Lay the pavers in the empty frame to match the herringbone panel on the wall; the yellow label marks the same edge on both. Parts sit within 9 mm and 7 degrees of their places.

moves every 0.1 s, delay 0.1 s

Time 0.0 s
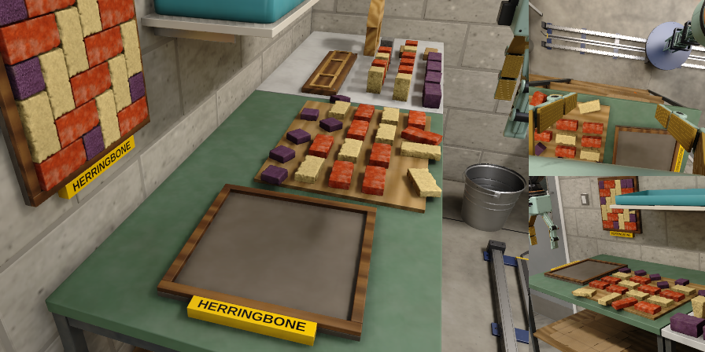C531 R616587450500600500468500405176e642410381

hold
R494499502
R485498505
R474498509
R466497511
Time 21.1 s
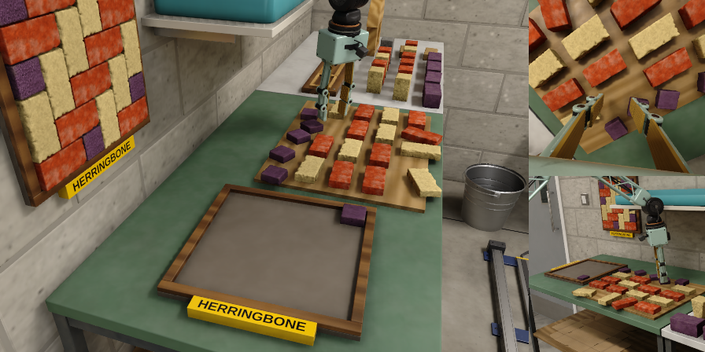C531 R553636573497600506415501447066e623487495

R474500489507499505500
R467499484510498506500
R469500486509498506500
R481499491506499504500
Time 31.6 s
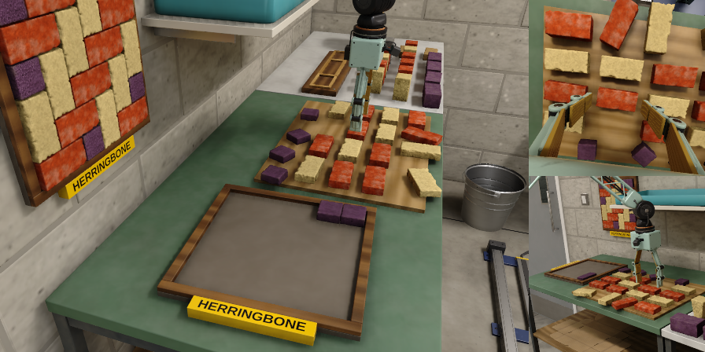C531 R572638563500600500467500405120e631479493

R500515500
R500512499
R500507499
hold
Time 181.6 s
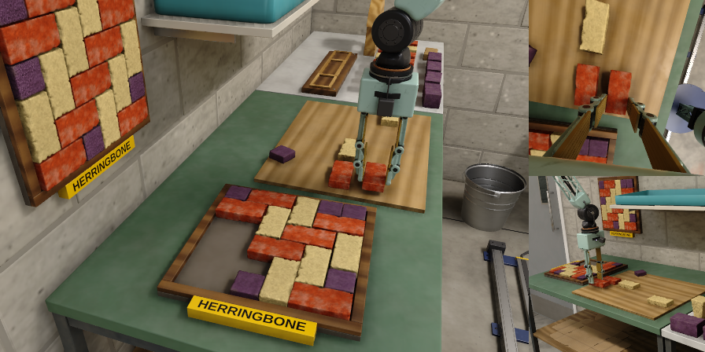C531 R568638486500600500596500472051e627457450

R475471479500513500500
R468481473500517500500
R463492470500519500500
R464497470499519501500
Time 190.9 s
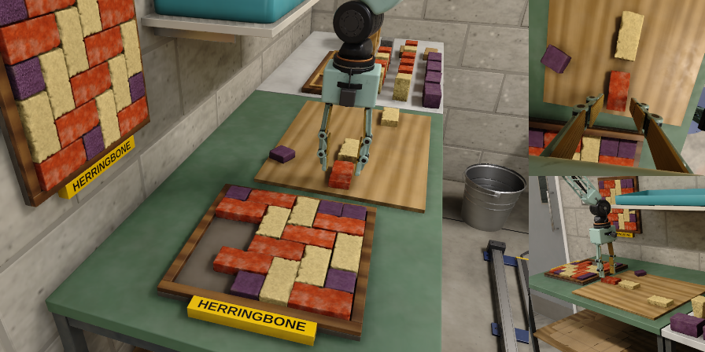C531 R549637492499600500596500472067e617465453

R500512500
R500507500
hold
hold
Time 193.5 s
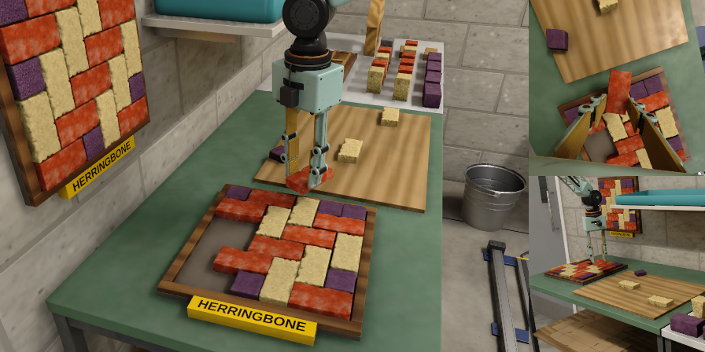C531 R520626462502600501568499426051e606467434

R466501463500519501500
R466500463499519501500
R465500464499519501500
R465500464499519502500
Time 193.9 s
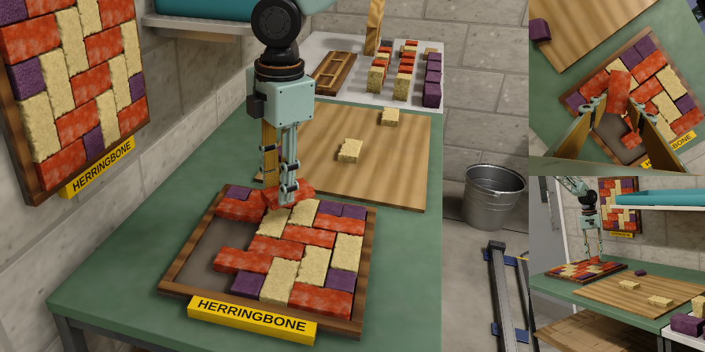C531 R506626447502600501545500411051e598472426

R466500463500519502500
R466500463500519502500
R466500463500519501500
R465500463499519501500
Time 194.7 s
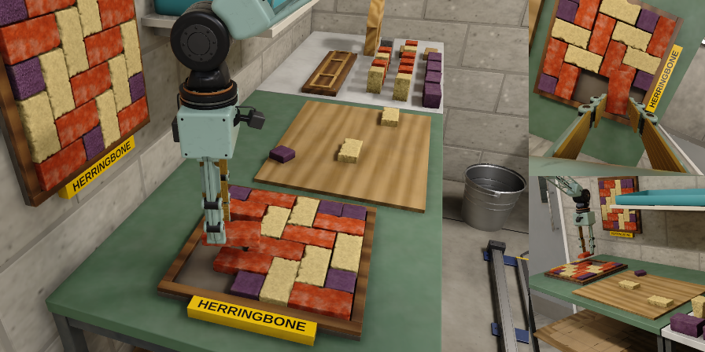C531 R478627417502600501490501400051e581488410

R480517478499511501500
R488516488499507501500
R494511495
R499506499
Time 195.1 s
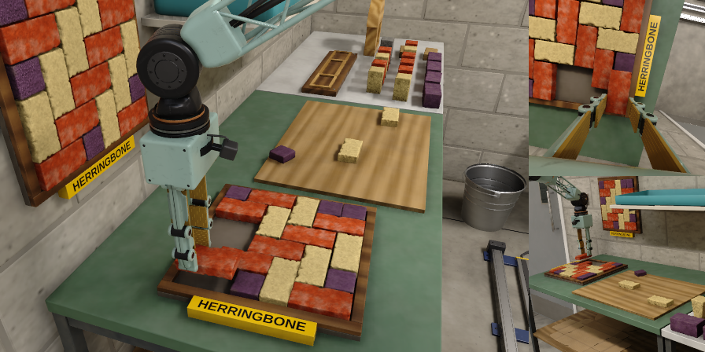C531 R469633407502600501474501404051e574497404

R501502500
hold
hold
hold
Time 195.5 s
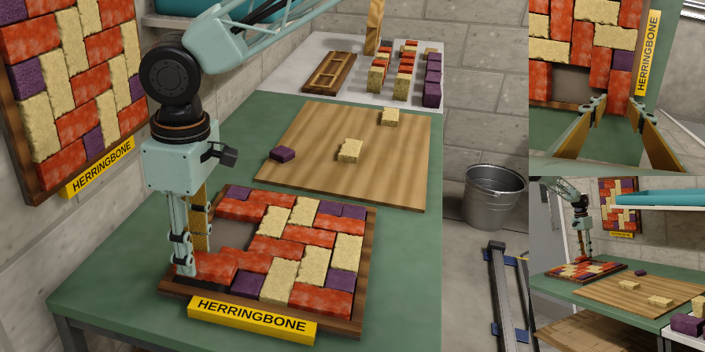C531 R469635407500600500473500404051e574497404

R499501500
R498503501499501500500
R498505501
R499505501
R500505500
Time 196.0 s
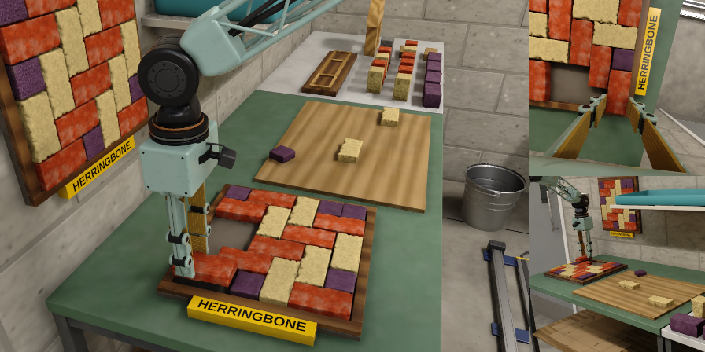C531 R468636407500600500472500404051e573498405

R501505500
R501505500
R500505500
R499505500
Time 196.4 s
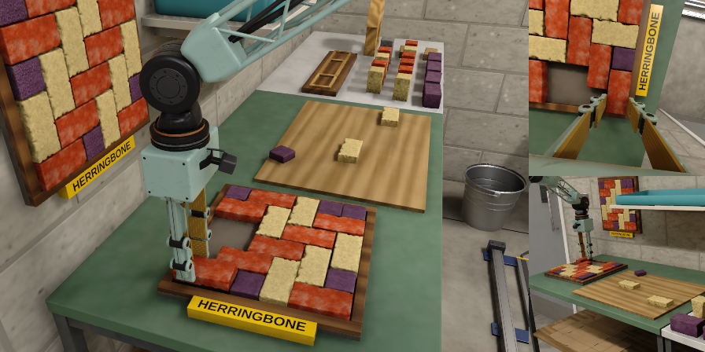C531 R468639407500600500472500404051e573499405

R498505499
R498504499
R499504499
R500505500
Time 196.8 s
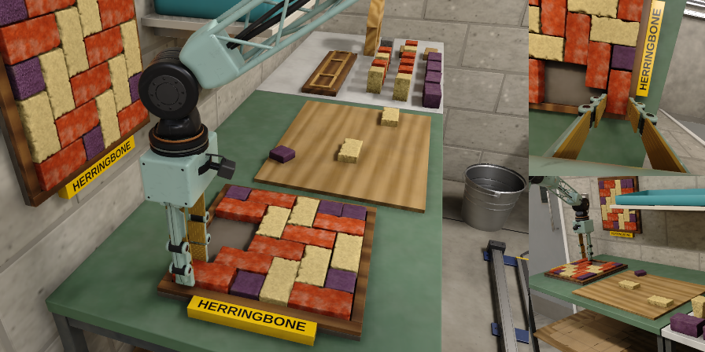C531 R468641407500600500472500404051e572501405

hold
hold
R500499500
hold
hold
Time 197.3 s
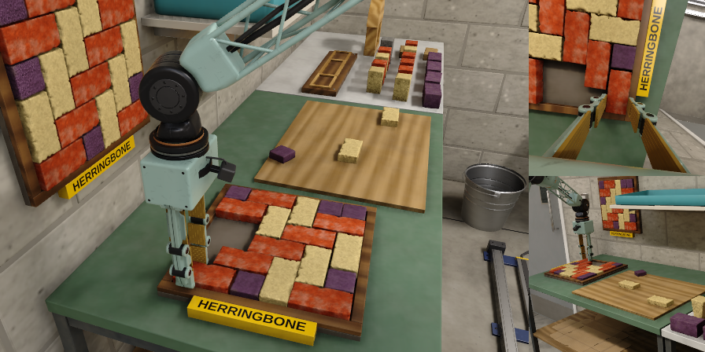C531 R468642407500600500472500404051e571501405

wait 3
R500500499500500500510
R500500499500500500509
hold
hold
R500495501
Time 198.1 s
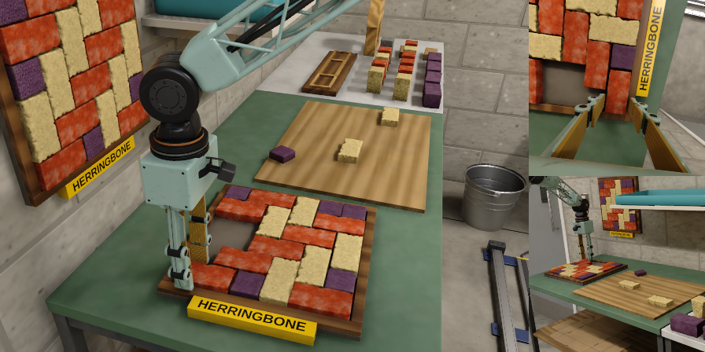C531 R468642406500600500472500404061e571501405

R500485501
R504474506501500501506
R510468514501502501500
R518470525501503502500
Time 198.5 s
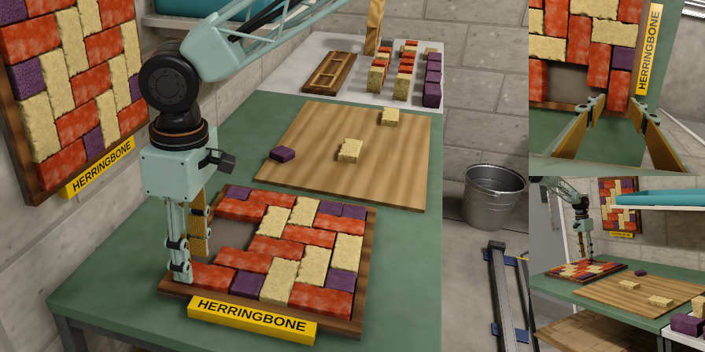C531 R468636407500600500472500404062e574498405

R525477536500504502500
R530485543501505503500
R532493546501506503500
R532498546502506503500
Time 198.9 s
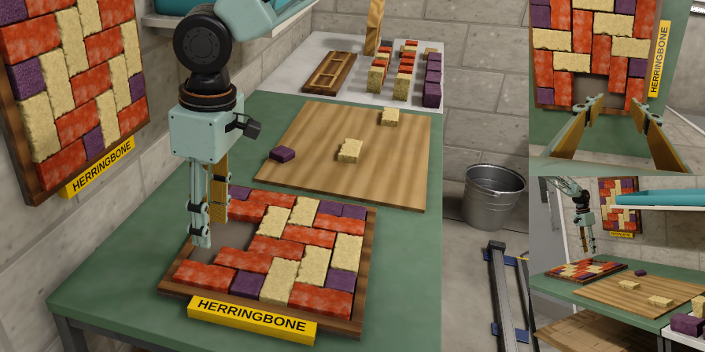C531 R477627421495600501467500406067e584484412

R531500547502506502500
R531500547502506502500
R530500548502506502500
R529499548503506503500
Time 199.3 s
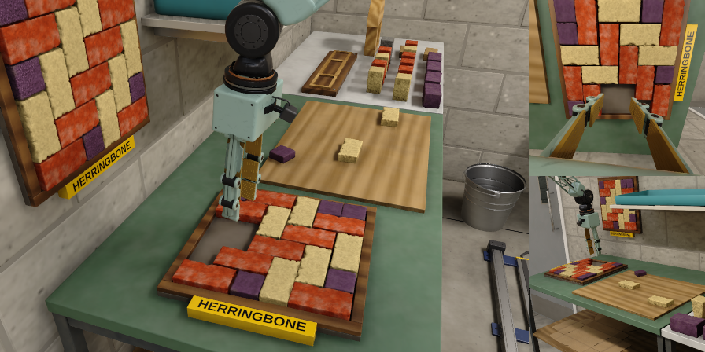C531 R490626440490599503459499409067e594475421

R527499549503505503500
R526499549503505502500
R524500551503506502500
R522500552503506502500
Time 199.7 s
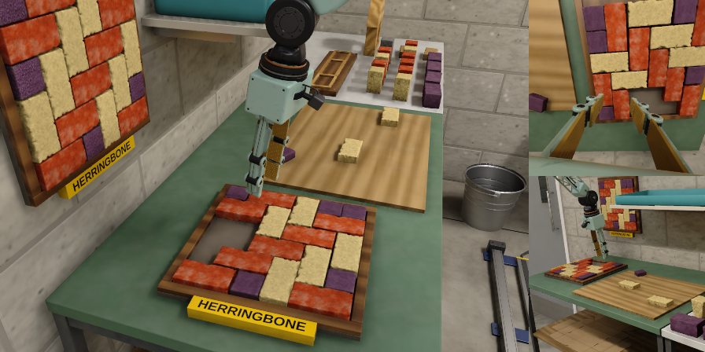C531 R502626460485599506453499412067e603469430

R521499553503506502500
R517500554504506502500
R515500554504506503500
R512500555504506503500
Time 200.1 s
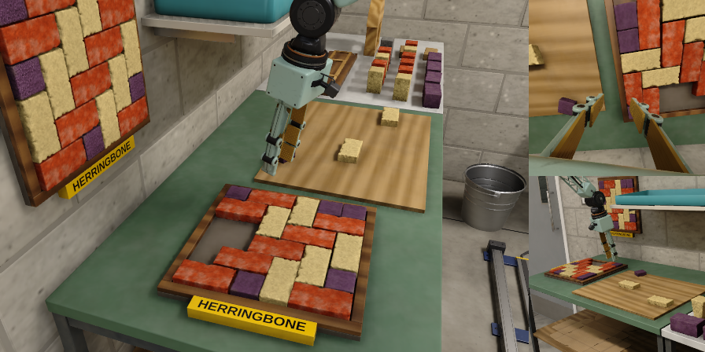C531 R510626481482598510445499416067e609466440

R509500556504506503500
R506501555504506502500
R503504556504506503500
R500510551504505503500
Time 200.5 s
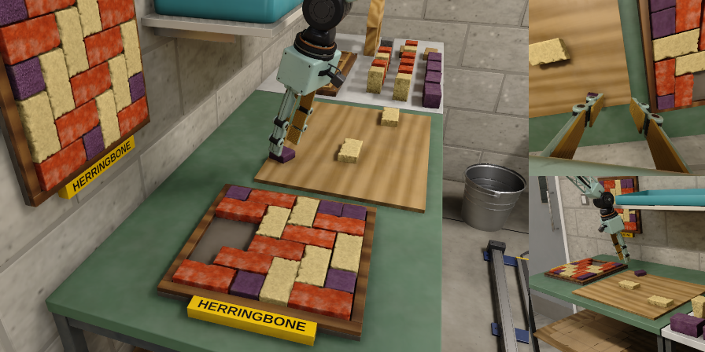C531 R515626504479597515439499421067e612468450

R498516543503505502500
R497519529503504501500
R498518516503502501500
R499512507
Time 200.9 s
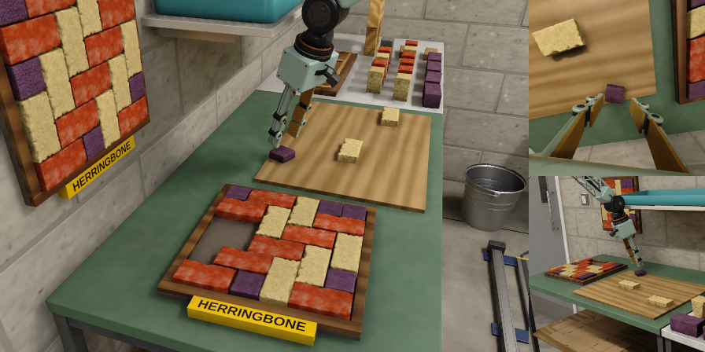C531 R514632522478596519434499425067e610474460

R499508502
hold
hold
hold
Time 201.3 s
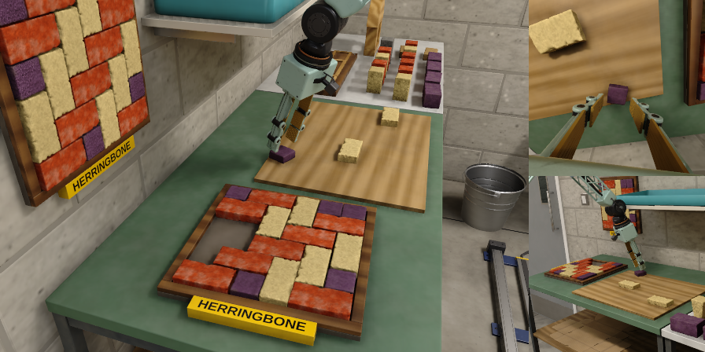C531 R514635523477595521433500425067e608475461

hold
R500507501
R500513501
R500516501499501500500
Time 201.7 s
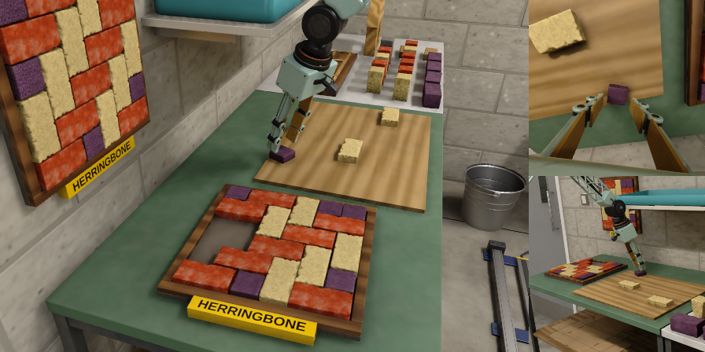C531 R514637524477595521433500425067e608476461

R500512500
R500507500
hold
hold
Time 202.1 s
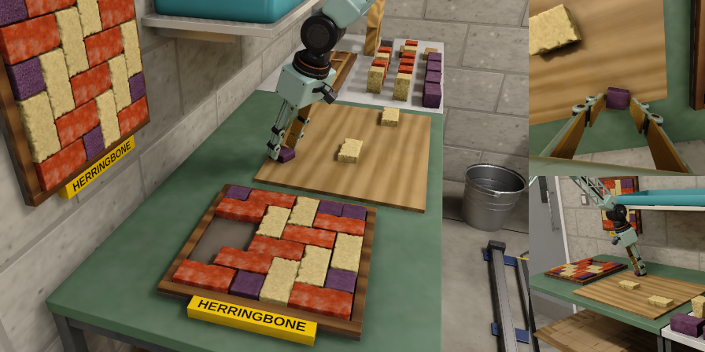C531 R514641524477595520433500426067e606479463

R501500500500500500474
hold
hold
hold
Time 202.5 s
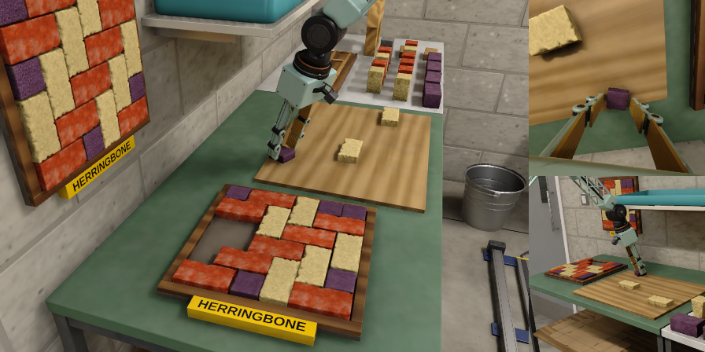C531 R514641524477595520433500426062e606478463

hold
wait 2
R500499500
R500497500
R499489500
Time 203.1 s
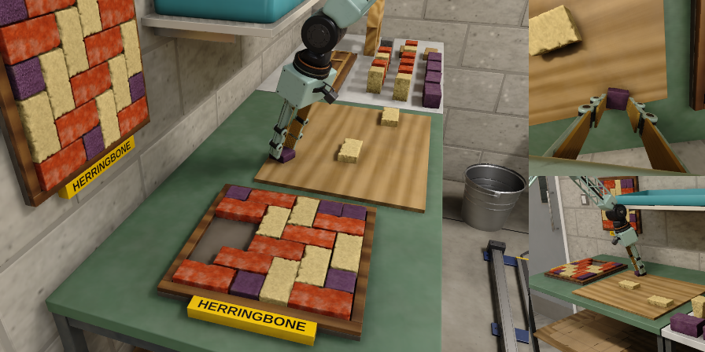C531 R514641524477595520433500426051e606478463

R500480498
R502472490500503500500
R503468480500507500500
R504473466501512500500
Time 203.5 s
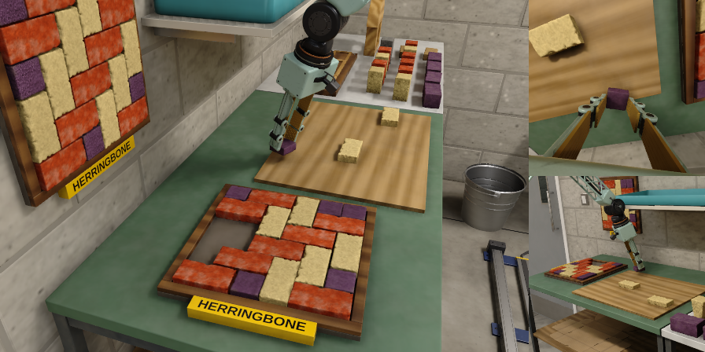C531 R515633521477595521431499428051e609474460

R503483455500516499500
R500493449500518499500
R496497447500518499500
R490500447499519499500
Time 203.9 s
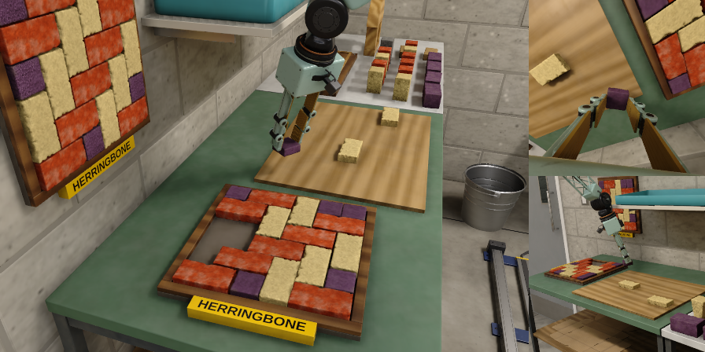C531 R516626503482595526416499445051e611467447

R485501447499519499500
R479501449499519499500
R475501451499519500500
R471501453499519500500
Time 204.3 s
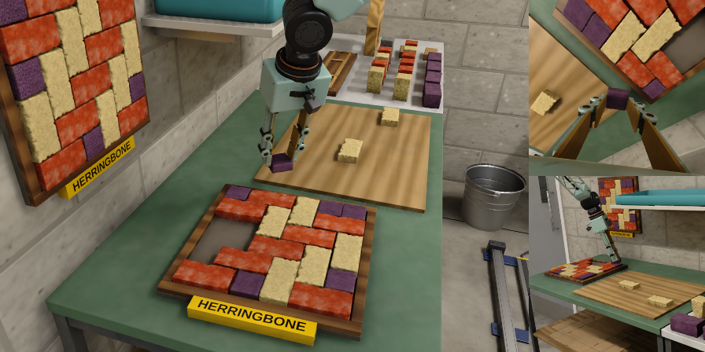C531 R509626482491595530405500470051e604468433

R469500455499518500500
R466500456499518500500
R465501457500519501500
R463503459500519501500
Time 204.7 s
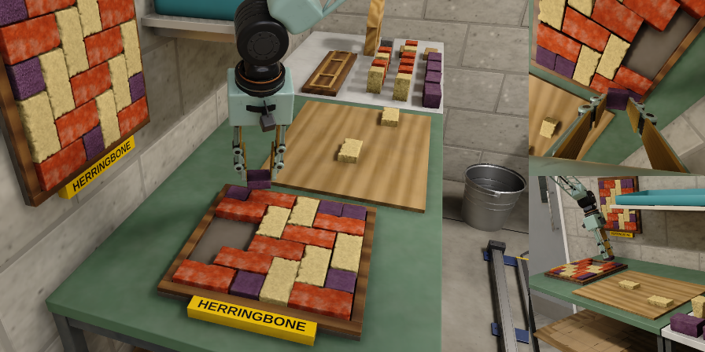C531 R496626464500595531400501497051e593477423

R463505461500518501500
R467511467500515501500
R474515474500512502500
R483516484500508502500
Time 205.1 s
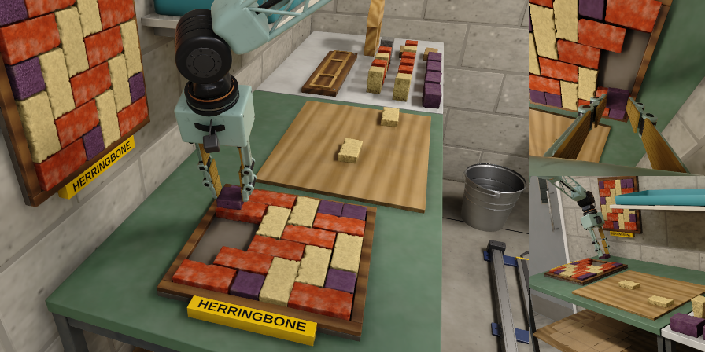C531 R482629448508595531402501522051e580490414

R491514491499504502500
R496509497
R499504499
hold
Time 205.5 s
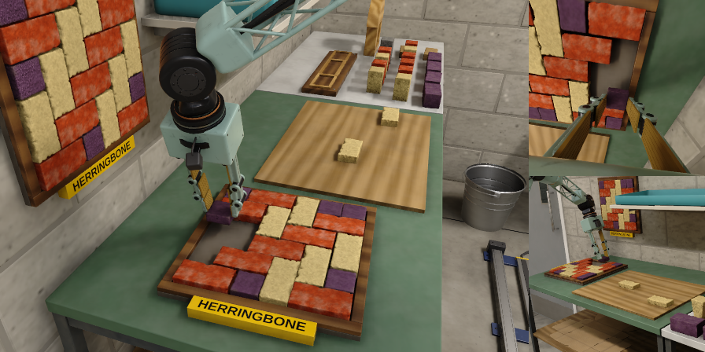C531 R478634445508595530404500527051e575497412

hold
hold
R501503501
R501507502500500499500
R501513502
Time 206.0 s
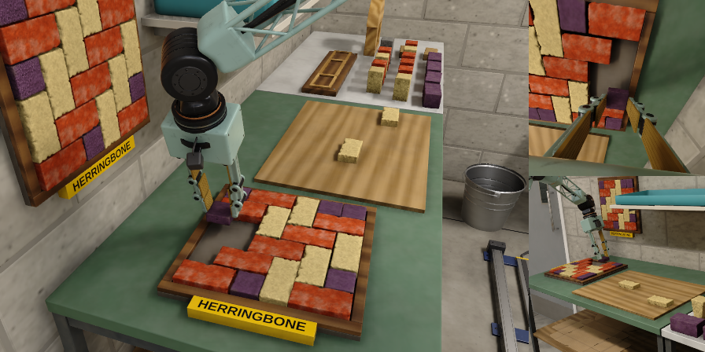C531 R478634445508595529404500527051e575497412

R500516501
R498513502
R497508503
R498503503
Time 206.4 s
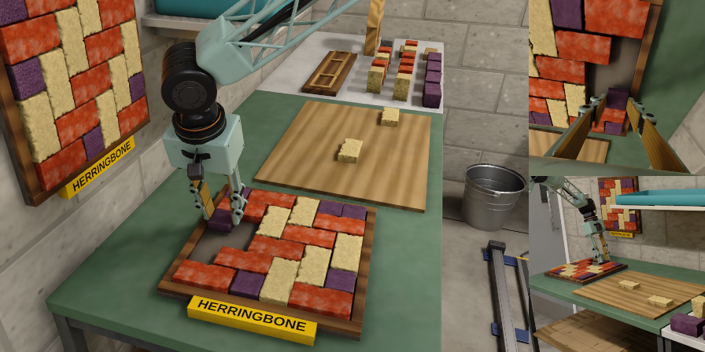C531 R478640446509595530404501527051e573500413

R499503502
hold
R500501500
hold
